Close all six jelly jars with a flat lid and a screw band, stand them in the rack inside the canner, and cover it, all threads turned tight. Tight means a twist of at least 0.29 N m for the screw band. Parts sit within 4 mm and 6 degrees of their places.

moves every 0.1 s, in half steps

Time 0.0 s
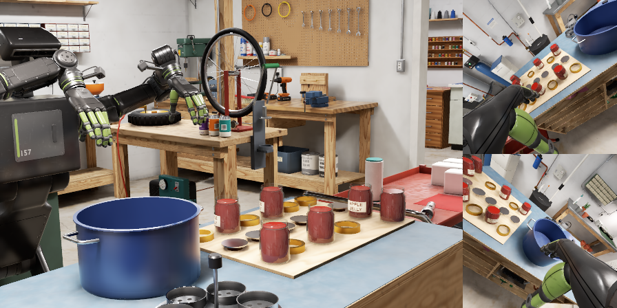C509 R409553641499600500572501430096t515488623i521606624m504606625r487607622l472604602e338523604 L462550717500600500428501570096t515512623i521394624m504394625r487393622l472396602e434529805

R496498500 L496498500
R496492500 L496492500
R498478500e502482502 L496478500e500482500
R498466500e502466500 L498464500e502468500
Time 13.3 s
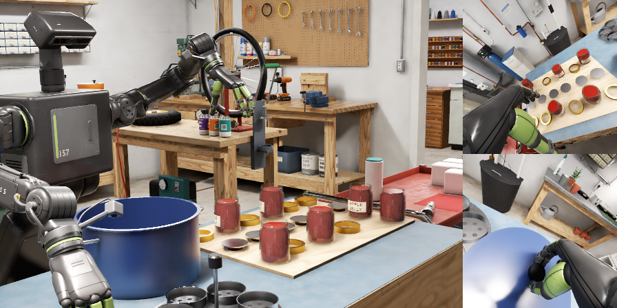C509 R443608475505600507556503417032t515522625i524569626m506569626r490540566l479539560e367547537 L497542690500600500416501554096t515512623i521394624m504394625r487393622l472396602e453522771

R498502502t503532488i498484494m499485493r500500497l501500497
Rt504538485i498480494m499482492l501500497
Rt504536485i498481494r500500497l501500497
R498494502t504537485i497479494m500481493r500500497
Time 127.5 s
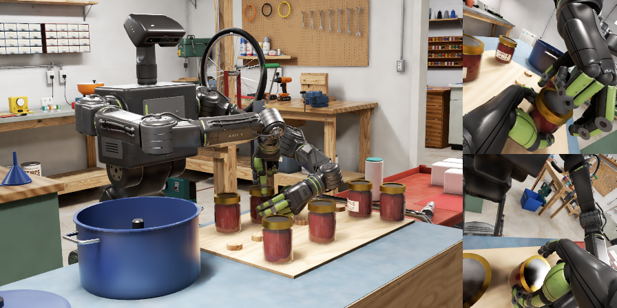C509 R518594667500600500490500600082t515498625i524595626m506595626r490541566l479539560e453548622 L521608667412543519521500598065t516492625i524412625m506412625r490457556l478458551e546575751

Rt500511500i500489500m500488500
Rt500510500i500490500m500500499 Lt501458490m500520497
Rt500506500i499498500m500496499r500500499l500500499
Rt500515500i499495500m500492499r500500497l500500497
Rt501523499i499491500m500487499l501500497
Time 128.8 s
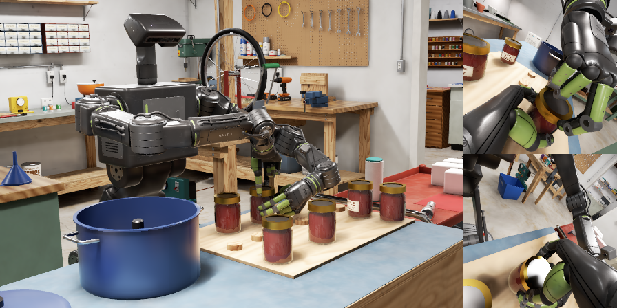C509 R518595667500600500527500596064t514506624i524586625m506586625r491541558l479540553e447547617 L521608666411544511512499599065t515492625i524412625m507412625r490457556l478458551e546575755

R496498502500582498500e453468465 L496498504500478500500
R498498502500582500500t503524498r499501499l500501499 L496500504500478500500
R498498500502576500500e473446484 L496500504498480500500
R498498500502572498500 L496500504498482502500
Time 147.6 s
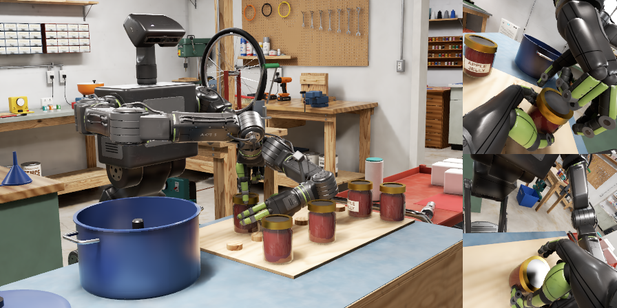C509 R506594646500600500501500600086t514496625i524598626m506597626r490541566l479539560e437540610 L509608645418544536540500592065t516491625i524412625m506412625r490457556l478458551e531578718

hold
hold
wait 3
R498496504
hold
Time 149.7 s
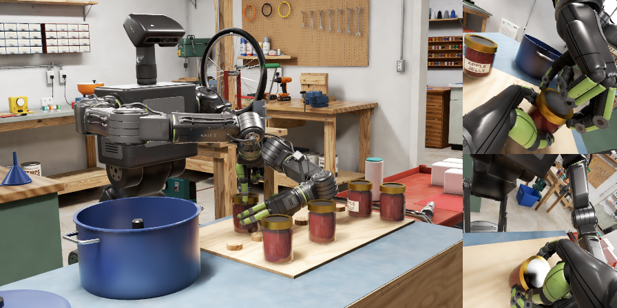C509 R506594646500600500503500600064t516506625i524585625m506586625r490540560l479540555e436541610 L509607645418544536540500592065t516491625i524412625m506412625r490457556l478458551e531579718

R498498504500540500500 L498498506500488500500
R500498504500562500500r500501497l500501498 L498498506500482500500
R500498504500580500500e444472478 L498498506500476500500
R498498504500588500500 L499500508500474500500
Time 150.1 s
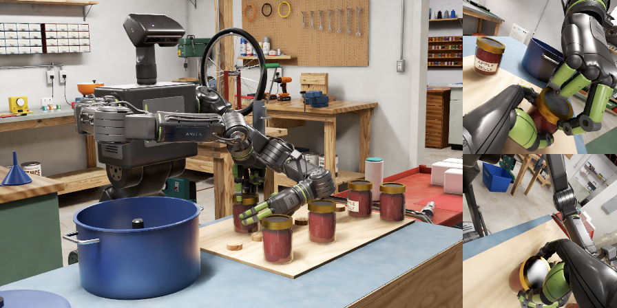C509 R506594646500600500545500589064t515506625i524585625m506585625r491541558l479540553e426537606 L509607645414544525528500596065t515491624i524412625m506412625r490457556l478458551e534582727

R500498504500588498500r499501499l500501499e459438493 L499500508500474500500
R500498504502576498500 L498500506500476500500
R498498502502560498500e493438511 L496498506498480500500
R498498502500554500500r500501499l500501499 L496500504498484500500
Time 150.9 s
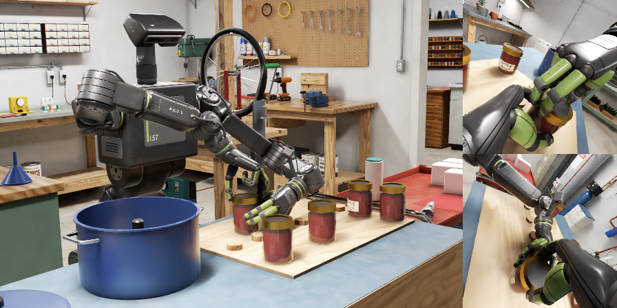C509 R507595647500600500599500512064t514506625i524585625m506586625r490542556l478542551e420520607 L509607646410544499498500600065t514491624i524412625m506411625r490457556l478458551e537588745

R500498500500566500500 L496500504500480500500
R500498500500580500500 L496500504500476500500
R500498502500594500500t504524497r500501500 L496500506500472500500
R502498502500604500500e583500538 L494500506500470500500e505498546
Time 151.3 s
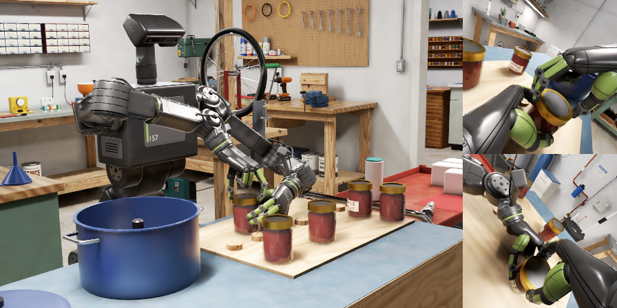C509 R507595647500600500589500455064t514507625i524585625m506586625r490543556l478542551e429524609 L509607646412544483481500598065t515491624i524412625m506412625r490457556l478458551e537590753

R500498500500606500500 L494500504500468500500
R500496500500598500500 L494500504500474498500
R498496500500586500500e567510543 L492500503500480498500t504458490m500520497
R496496500500576500500 L492500499500488500500
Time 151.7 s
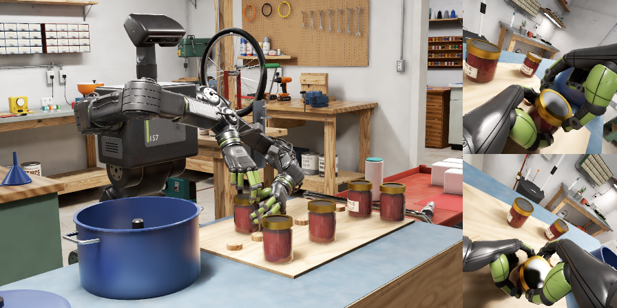C509 R508595647501600500537500407064t515507624i524585625m506586625r490543556l478542551e445525618 L509607647417544466462500593065t515491624i524412625m506412625r490457556l478458551e539588761

R496496500500566502500 L492500499500494500500
R498496500500560502500e538510531
R498496502502558500500e532502530
R496496502502552500500e528490530
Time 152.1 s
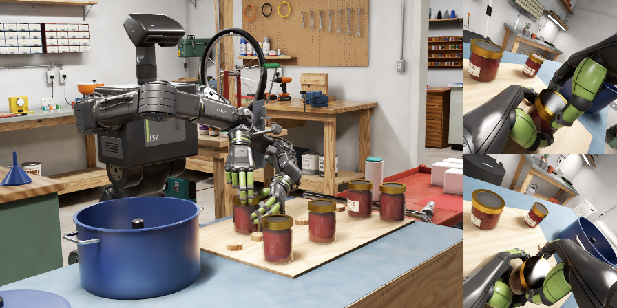C509 R508595646501600500491500400064t515507624i524585625m506586625r490543556l478542551e453527624 L509607646418544464460500592065t515491624i524412625m507411625r490457556l478458551e539587762

R496496502500544502500e524482530
R498496502500532502500
R500496502502522500500e511492515
R498496502
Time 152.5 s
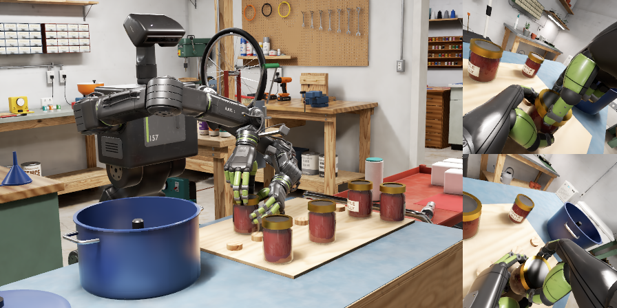C509 R507595646501600499466499406063t514507624i524585625m506586625r490543556l478542551e457524629 L509607646418544464460500592065t516491625i524412625m507411625r490457556l478458551e539588762

R498496502502504500500
Rt505523498
hold
hold
R498496504502508502500
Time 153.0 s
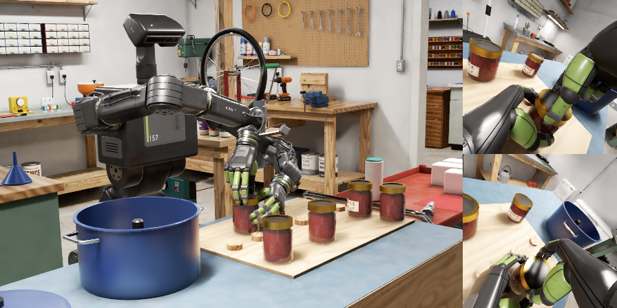C509 R507595646501600499464499407063t514507624i524585625m506586625r490543556l478542551e457524629 L509607646418544465460500592065t516491625i524412625m507411625r490457556l478458551e539588762

R498496504502514502500
R498496502502522500500t506523498e509496511 L498498500498498500500t504458490m499521496
R498496502502528500500
R498496502502526500500t509523498m499486498
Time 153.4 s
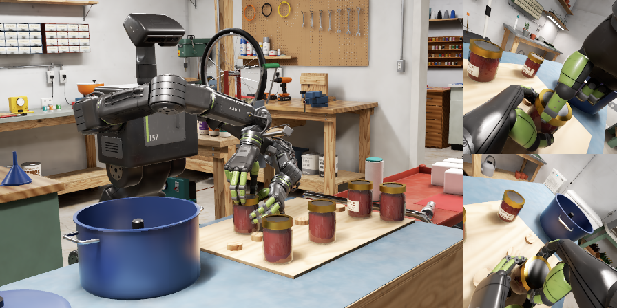C509 R508595646500600499450499413063t512507624i524585625m507587625r490543556l478542551e459524631 L509607646417544464460500592065t515491624i524412626m507411625r490457556l478458551e538588762

R496496502502522500500e506518502
R496496504502514500500
hold
Rt511523498m498485498 Lt506458490i497523498
L498500500
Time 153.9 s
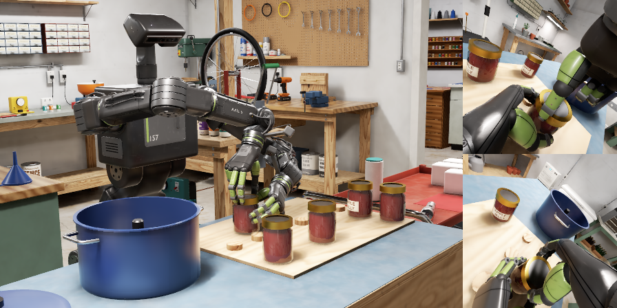C509 R508595646501600499445499417063t513508624i525585625m506587625r490543556l478542551e459525631 L509607646417544465461500592065t514491624i525412626m507411625r490457556l478458551e538588762

Rt509519499i498492500m498488499 L498502500t506466494i497518499m499517498
Rt503507500i499497500m500495500 Lt502487499i499507500m499507499
R496498502502502500500t499499500i500501500m500501500 Lt500501500i500499500m500499500
R496498502502490502500t499497500i500503500m500502500 Lt499503500i500497500m500497500
R496498504502478502500t499495500i500505500m500504500e496490498 L498500500502496500500t499504500i500495500m500495500
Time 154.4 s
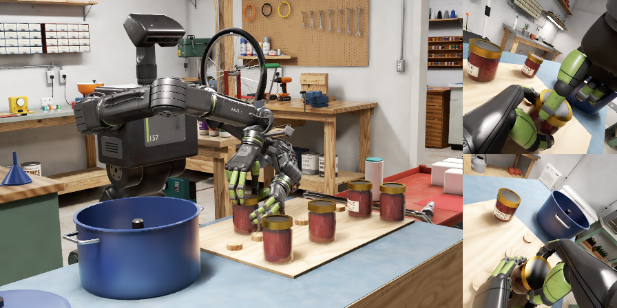C509 R508595646500600499448499415067t513506624i525587625m507589626r490543556l478542551e459525631 L509607646417544464460501592069t515494624i525410626m507409626r490457556l478458551e538588762

R496498504502482500500t501486500i499512500m500513500r500500503l500500502 Lt500517499i500485499m500484500r500501502l500501501
Rt502489500i499512500m500514499r500498506l501498505 Lt501517499i500485499m500484500r500502506l501503503
R496496498500498500500i499510499m500509499r500498504l500498503 Lt501511499i499492499m499492499r500501504l501502506
Ri500503500m500500499r500498506l501498505 Li499502500m499501499r500501503l501501504
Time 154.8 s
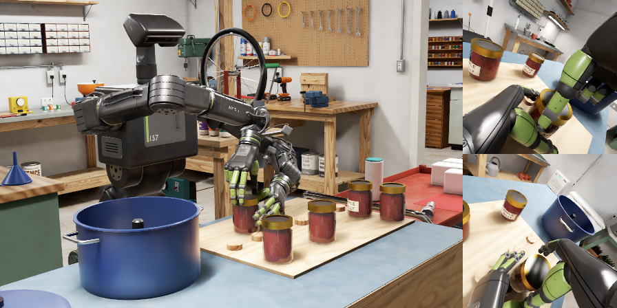C509 R507595646501600500455500411092t514494624i524600625m507603625r490542561l478540555e458524631 L509608646418544464459500591096t515511623i524395625m507394626r490459560l478460554e539588762

Rt501500500i500499500l500500503 Lt500498501r501502504l500500502
Rm500497500r500499504 Lm500502500l500500502
Rl500500502 Lr500501503
Rr500500502 L494498500r500500502
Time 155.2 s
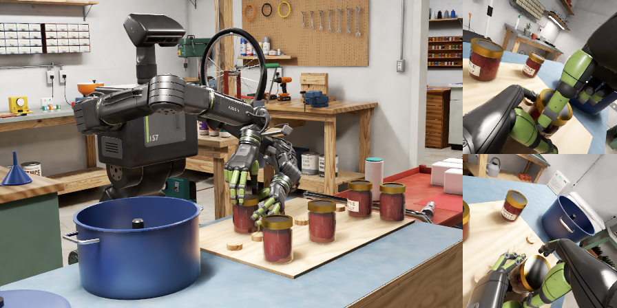C509 R507595646500600500455500410090t515494624i524599625m507600625r490540565l478540558e458523630 L509608646418544463459500591094t515509624i523403627m506398625r491461564l478460557e539588762

R496500498r500500501 L492498499l500500502
Lr500499501
Rl501499501 L496496498t500499500r500499501
Rt501500500 Ll501501501
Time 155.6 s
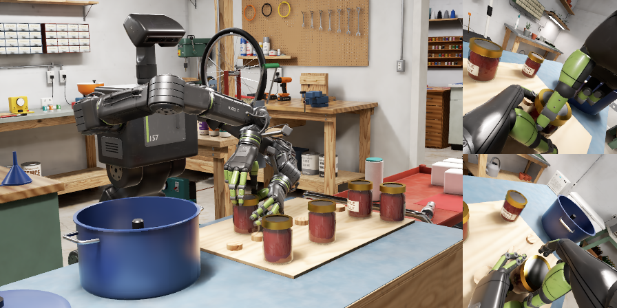C509 R507595646500600500455500410090t514494624i524599625m507600625r490540566l479539559e458524630 L508608646418544464459500591093t515508624i523403627m506398625r490460566l478460559e539588762

hold
Lt501500500
Rt502500500 Le486520499
Le472536498
Le468540496
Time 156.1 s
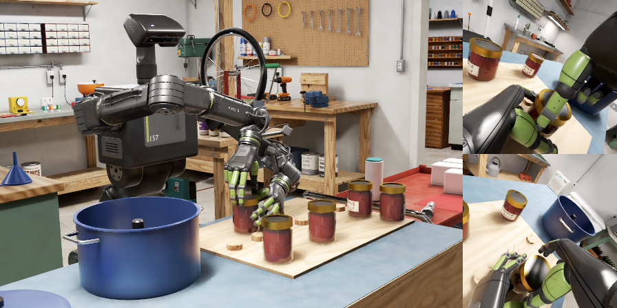C509 R507595646500600500455500410090t514495624i524599625m507600625r490540566l479539560e458524630 L508607646418544464459500591092t515508624i523403627m506398625r490460566l479461559e536592762

Lt500501500e467538494
Le469534492
hold
hold
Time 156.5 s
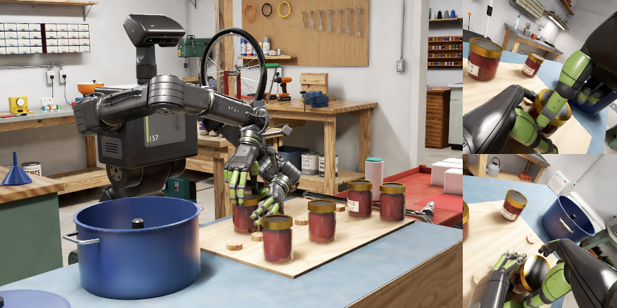C509 R507595646500600500455500410089t515495625i524599625m507600625r490540566l479539560e458524630 L508607646418544464459500591093t515509624i523403627m506398625r490460566l479461559e530598761

Rt501500500i500499500m500498500 L498498500t501501499i500494498m500499500
R494500500t500511500i500488500m500487500 L504496504t501502499i500493498m500498500
L515492507t501503499
R494500498500502502500t500511500i500489500m500488501 L529488518500498498500t500502500
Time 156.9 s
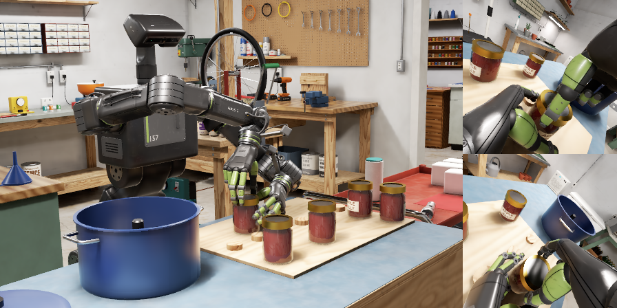C509 R507595646500600500455500410072t515503625i524590626m507590625r490540566l479539560e458524630 L510607647418544464459500591096t516510623i523398626m506396625r490460566l479461559e530598762

Rt500510500i500489500m500489501 L540486529500494500500
R496498502500500500500t500503500i500499500m500498500 L554486548500486500500
Rt500514500i499495500m500495499r500500498l500501498 L563486568500478500500
R498498502t501524498i499491500m499490498r500500497l500500497 L570484583500468500500
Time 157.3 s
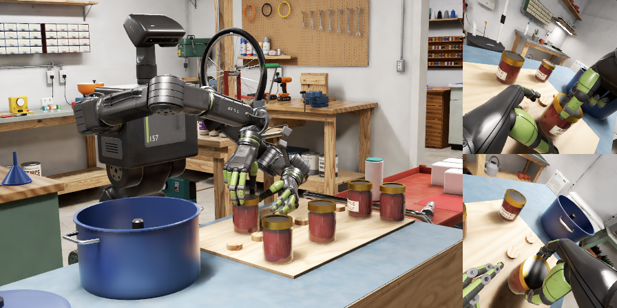C509 R507596646500600500455500411066t515506625i524587625m507587626r490540566l479539559e458524630 L522604657422544455450500587096t515511623i523396625m506396625r490460566l479461559e532594774

Rt501526498i499488500m499488498l501500497 L573486595500460500500
R496492500t501526497i499486499m499485497r500500497l501500497 L572488599500458500500
R492482497500496500500i499485499r500500497 L572490601500456500500
R483466487500484500500m500485497l500500498e479470488 L572490599500456500500
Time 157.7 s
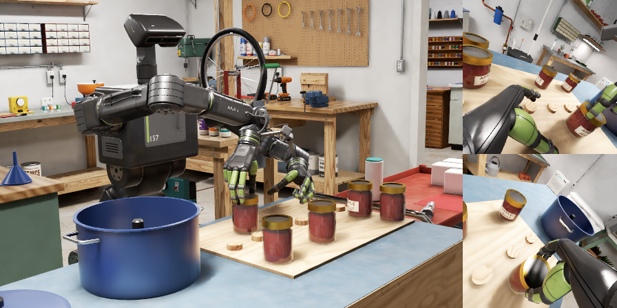C509 R506594646499600500456500410063t515508625i524586626m506587625r490540562l479539556e457523630 L540602678441544433425500566096t515511623i523396625m506396625r490460566l479461559e529581800

R470452478500472500500r500500497l500500498 L571490595500456500500
R455440465500458500500 L566488581500460500500
R445436458500446500500r500500497l500501498 L561488564500464500500e467476543
R434432449500434500500 L569492543500462500500e447552522
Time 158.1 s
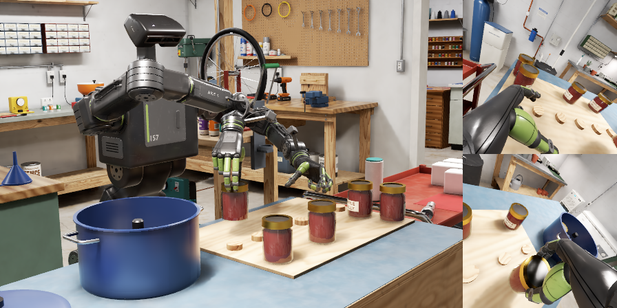C509 R498583639500600500486500401063t515508625i524586626m506587625r491540559l479539553e443513620 L556600696464544418409500541096t515511623i523396625m506396625r490460566l479461559e525565815

R424430443500422500500 L586496524500458500500
R419426438500414500500r499501498l500501499 L596498503500456500500
R417426438500414502500e300506455 L599500481500458500500
R419432440500418502500e306526478 L586500470500464500500
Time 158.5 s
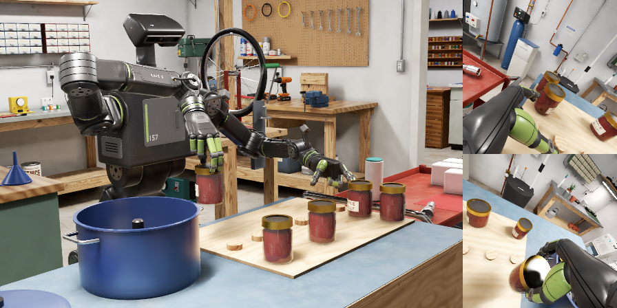C509 R481568625500600500547500412063t515507625i524586626m506586625r490541557l479541552e404509607 L578599697490544411401500511096t515511623i523396625m506396625r490460566l479461559e517588807

R426440443500424502500r500502499l500501499 L564500473500472500500
R428446445500428500500 L549500478500478502500
R428460445500430500500 L529500488500486500500
R428472445498430502500 L514500495
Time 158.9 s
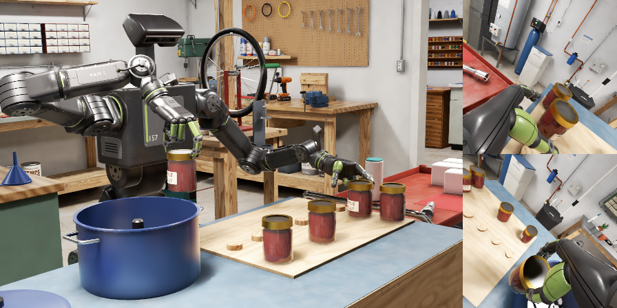C509 R466557613500600501587501451063t515507625i524586626m506586625r490542556l478542551e370522608 L589599693505544410400500495096t515511623i523396625m506396625r490460566l479461559e517598794

R426482445498430502500 L506500498500496500500
R424490443500430500500
R421498440500430500500 L500498500
R419502438498428500500
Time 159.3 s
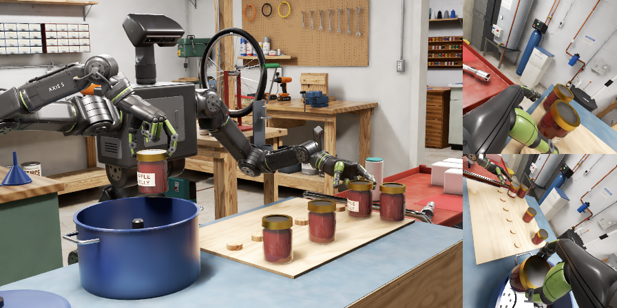C509 R449555599500600501600500501063t515507625i524586626m506586625r490542556l478542551e356532613 L590599692506544410400500493096t515511623i523396625m506396625r490460566l479461559e517599792

R415502436498422500500
R417500438500422500500
R424500443500428502500e523486488
R439500456498442502500e527482486
